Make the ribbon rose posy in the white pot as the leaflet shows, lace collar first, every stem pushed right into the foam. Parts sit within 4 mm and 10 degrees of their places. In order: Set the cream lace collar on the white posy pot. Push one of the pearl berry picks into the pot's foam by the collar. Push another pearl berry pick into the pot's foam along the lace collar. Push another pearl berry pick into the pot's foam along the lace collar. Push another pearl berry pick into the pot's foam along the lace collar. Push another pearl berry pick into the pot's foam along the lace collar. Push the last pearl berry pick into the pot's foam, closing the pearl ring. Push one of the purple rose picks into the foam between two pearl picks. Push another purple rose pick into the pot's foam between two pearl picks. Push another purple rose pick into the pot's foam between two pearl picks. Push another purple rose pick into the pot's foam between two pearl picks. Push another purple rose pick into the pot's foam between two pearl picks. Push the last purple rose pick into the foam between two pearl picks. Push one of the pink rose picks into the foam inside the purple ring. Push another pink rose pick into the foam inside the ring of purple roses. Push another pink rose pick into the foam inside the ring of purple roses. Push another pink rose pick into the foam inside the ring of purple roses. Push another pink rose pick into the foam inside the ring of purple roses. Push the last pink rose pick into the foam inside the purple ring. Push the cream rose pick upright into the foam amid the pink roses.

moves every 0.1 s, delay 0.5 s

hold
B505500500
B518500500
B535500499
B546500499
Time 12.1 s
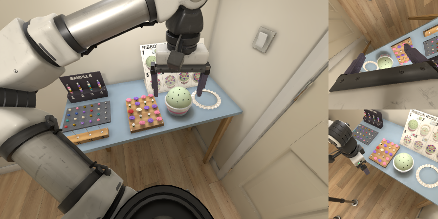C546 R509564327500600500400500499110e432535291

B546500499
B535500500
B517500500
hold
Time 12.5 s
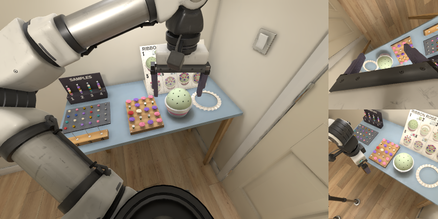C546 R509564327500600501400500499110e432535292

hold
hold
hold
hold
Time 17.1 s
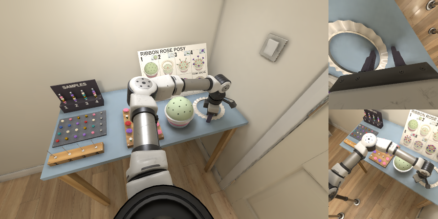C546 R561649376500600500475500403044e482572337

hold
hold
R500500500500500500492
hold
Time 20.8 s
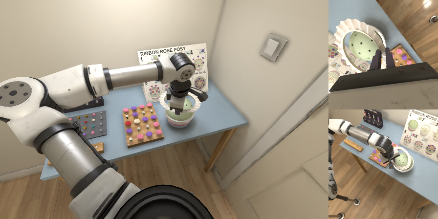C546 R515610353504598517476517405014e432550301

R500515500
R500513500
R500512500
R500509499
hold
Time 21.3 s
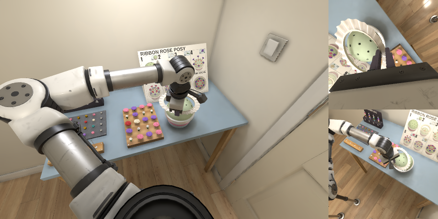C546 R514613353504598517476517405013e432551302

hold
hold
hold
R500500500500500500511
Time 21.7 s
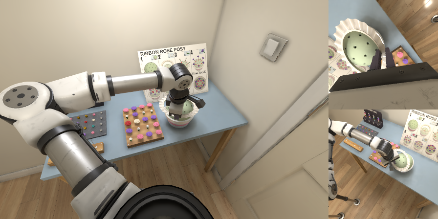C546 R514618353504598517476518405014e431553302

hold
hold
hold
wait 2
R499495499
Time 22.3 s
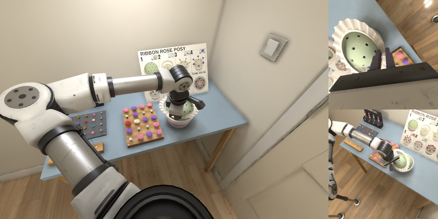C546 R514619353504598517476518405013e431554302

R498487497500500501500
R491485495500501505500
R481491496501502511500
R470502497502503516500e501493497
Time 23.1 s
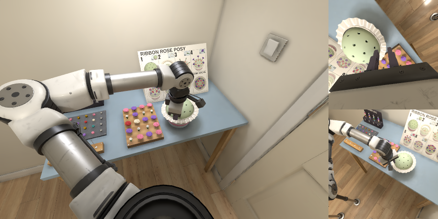C546 R513615352502598517475517405024e431551301

R457518500503504519500e499495495
R458518500503504519500e494508497
R459518500502504518500e495511499
R463517500502503517500e497506500
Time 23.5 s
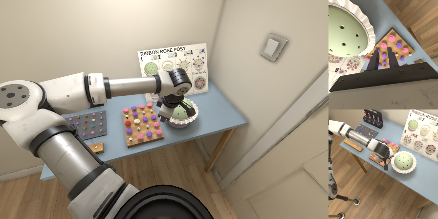C546 R499618351480596521467513407024e431550299

R467515500502503515500
R477511500502502511500
R487505500501501506500
R496501500
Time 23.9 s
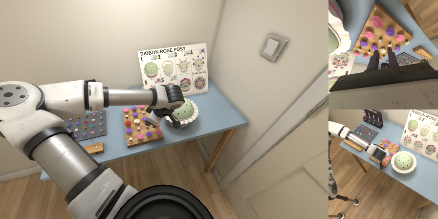C546 R480626351455585527458506409024e429549297

hold
hold
R499507501
R498513503500501500500
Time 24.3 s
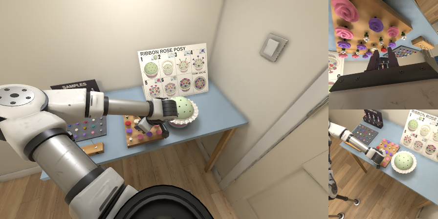C546 R468632351441575530455500411024e429551297

R498515503
R499513502
R500511501
R500510500
R500506500
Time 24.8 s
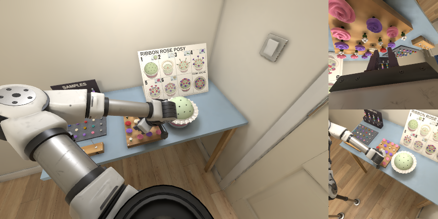C546 R467634351441575530454500411024e429551298

hold
hold
R500500500500500500487
hold
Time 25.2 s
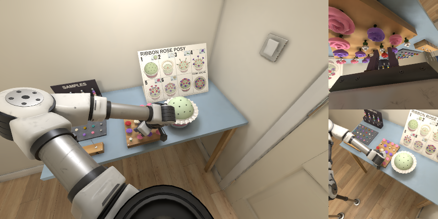C546 R467639352441574531454500411024e429554299

hold
hold
hold
hold
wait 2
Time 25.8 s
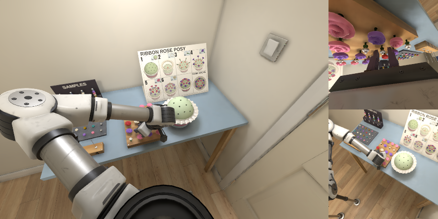C546 R467640352441574531454500411018e429555300

R500491500
R501481501499501500500
R508471507495503500500
R517466514489505499500e510483505
R525461521485507499500e516483512
R529460523483508498500
R532461526483509499500
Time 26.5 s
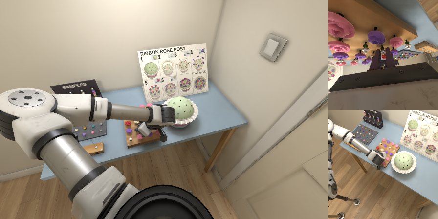C546 R467640352441574531454500411014e429554299

R534464527483509498500
R535469529483509499500
R536474531482509499500
R538480533482510499500
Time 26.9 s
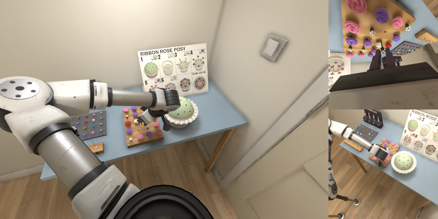C546 R471628356443578526449492414014e433547301

R540485534483509498500
R541492536483509499500
R541497537483509499500
R541503536483509499500e565515528
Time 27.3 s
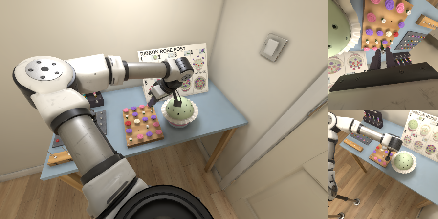C546 R486611368448584512438471427014e444543311

R539507534484509499500e570515523
R535513529484509499500e571518517
R530518524484509499500e570525512
R520523514486509499500e553525507
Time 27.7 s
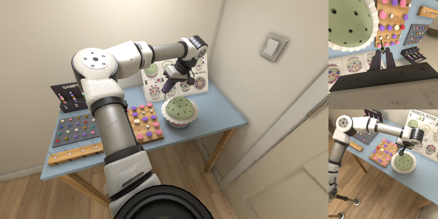C546 R502604382450587496428457445014e464546325

R512525506489508499500e537521504
R504518501493505500500
R501509500
hold
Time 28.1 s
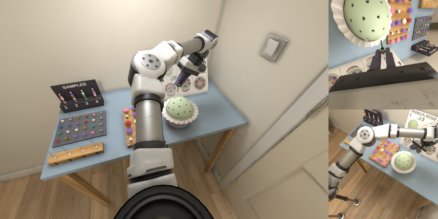C546 R516606394451585483422448464014e492553335

hold
hold
hold
R500501497501501500500
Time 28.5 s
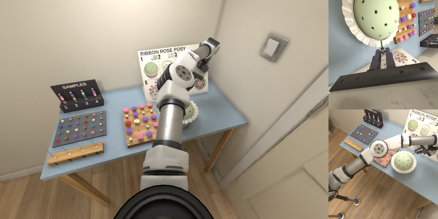C546 R524615398450582471418444485014e509561337

R499503492501502501500
R498504490
R498505490
R498506490
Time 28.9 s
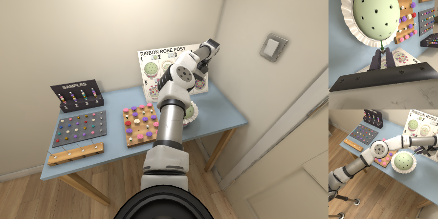C546 R524616398449581472418444485014e509562337

R498507489
R497506489
R498506490
R498504493
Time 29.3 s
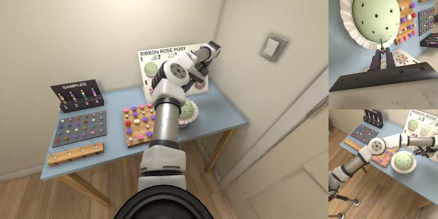C546 R524617395448581473419443486014e504559337

R499502496
hold
hold
R500500499500500500508
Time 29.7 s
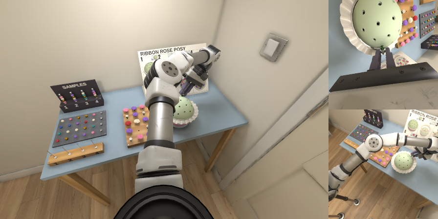C546 R523619392448581474419443486014e499558337

hold
hold
hold
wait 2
R501496504
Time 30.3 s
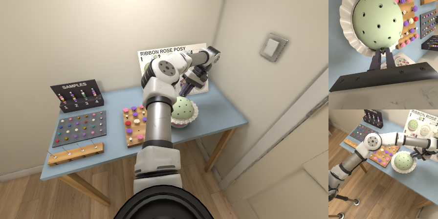C546 R523620390448582474419444485014e497557336

R502489512501500499500
R499483514505501497504
R492479510511501494500
R480482503516502492500
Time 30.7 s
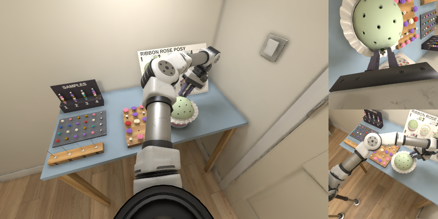C546 R523620390448582474419444486022e497557337

R470490497518502491500
R462503490517502491500e430477475
R457512485516502491500e423496473
R455517483516502491500e421510469
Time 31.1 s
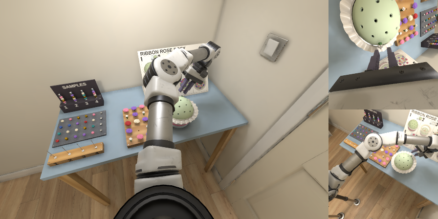C546 R522616394450584478417447484022e498556336

R454519483516502491500e423522465
R455520484516501492500e432522461
R457521485515501492500e441518457
R459523486515502492500
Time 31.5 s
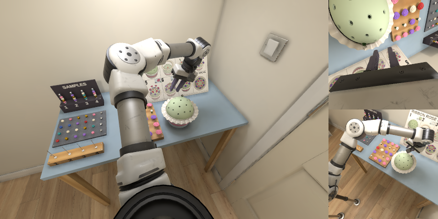C546 R510613392460592501411462475026e475544329

R460524486514502492500
R463523487513502493500
R467522489512501494500
R476518492509501495500
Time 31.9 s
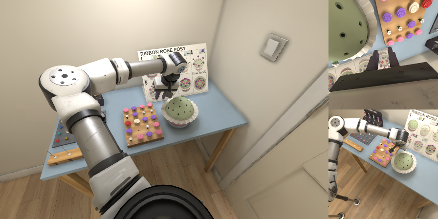C546 R492621385472593523407479470026e445551315

R488510496
R496503499502500499500
hold
hold
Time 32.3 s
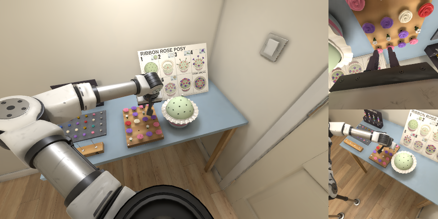C546 R476630380482589542405495470026e426557296

hold
R501507501
R501514501
R501517500
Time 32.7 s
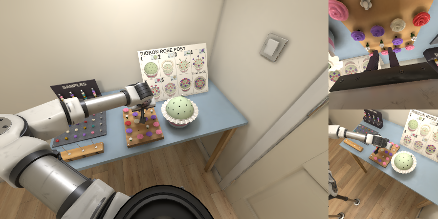C546 R471633378485587548405500470026e420561287

R500514500
R500508500
hold
hold
R500500500500500500486
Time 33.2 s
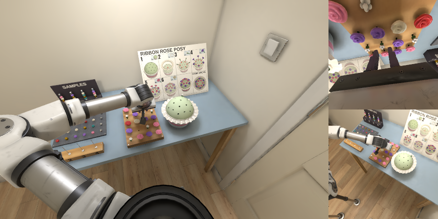C546 R471636379485587548405500470026e420563288

hold
hold
hold
hold
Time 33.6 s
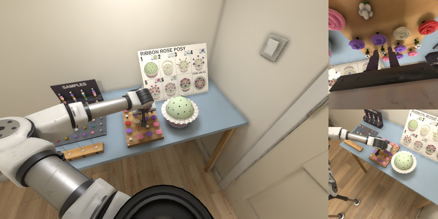C546 R471640379485587548405500470026e420565288

hold
hold
R500500500500500500497
hold
hold
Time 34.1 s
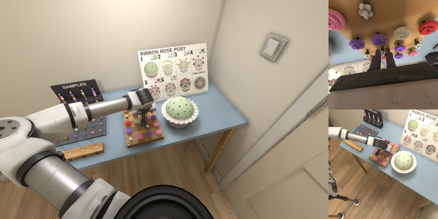C546 R471640379485587548405500470015e420565288

R500491500
R500483500499500500500
R503480501496498498500
R508483503491495495500
R512484506488493492500
R514484506486492491500
R515484506485492490500
R516484507485492490500
R516485508485492491500
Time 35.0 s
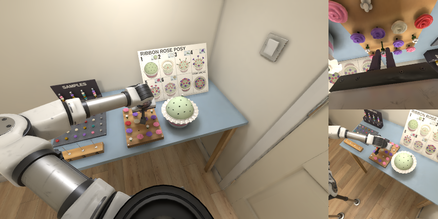C546 R472635379486588546405501469015e420561288

R517486508485492491500
R517487509485492491500
R517487510485492490500
R518488511485493490500
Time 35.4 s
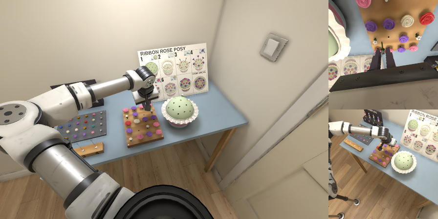C546 R477628381493596528409505459015e425559296

R519490511485493491500
R520491510485492491500
R520491510485492491500
R519492508485492491500
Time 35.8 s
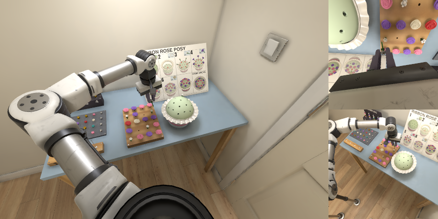C546 R484622384504600506415507447015e432560305

R519494506486492491500
R516498502488493492500
R513500499490494493500
R508501498493497496500
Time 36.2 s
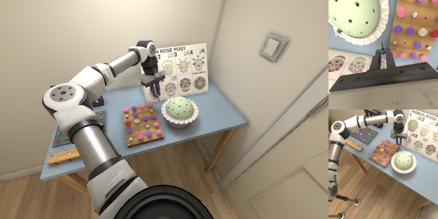C546 R491618389518597486422506438015e441563316

hold
hold
R500500500500499500500
hold
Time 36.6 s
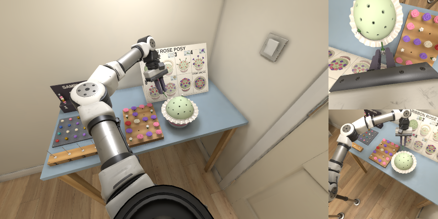C546 R499615391532590470430502429015e450567323

hold
R504503497
R507505494
R508506493500501501500
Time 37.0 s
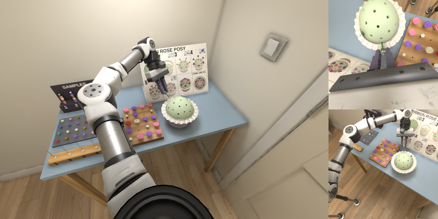C546 R501615390536587466432500427015e452569325

R506505494
R507506493500500500500
R508507492
R509506492
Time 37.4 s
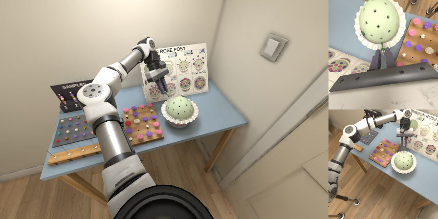C546 R501615390537587466432500426015e452569325

R508505493
hold
R501502499
hold
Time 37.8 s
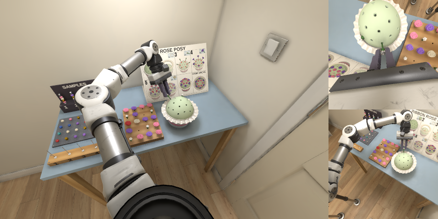C546 R504618387536587466432499427015e450570324

hold
R501500500500500500507
hold
hold
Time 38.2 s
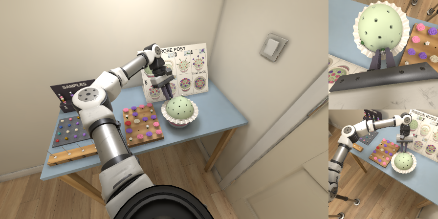C546 R507620385536587466432499427015e449571323

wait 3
R498500501
R493496505501500501500
R486493509502500503504
R478494508505498507500
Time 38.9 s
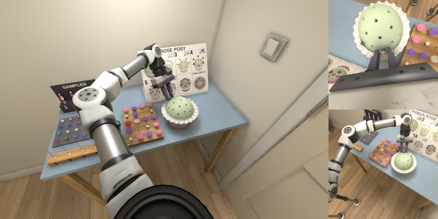C546 R507620385536587466432499427022e449571323

R472500502508496512500
R467505496510496514500
R466507492511496515500
R465509490511496515500
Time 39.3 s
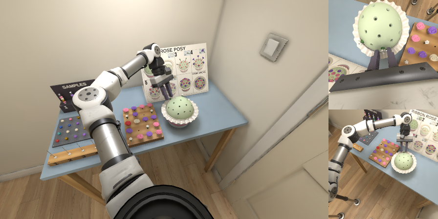C546 R506619386535587467432499427022e449571323

R465509488511496515500
R464509487511496515500
R464510487511496516500
R464510488511496516500
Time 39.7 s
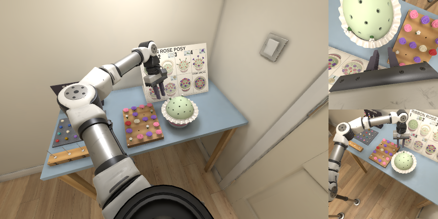C546 R494619386522595478436497423026e444566319

R465511488511496515500
R465511488511495515500
R464511488510495515500
R465511489510496515500
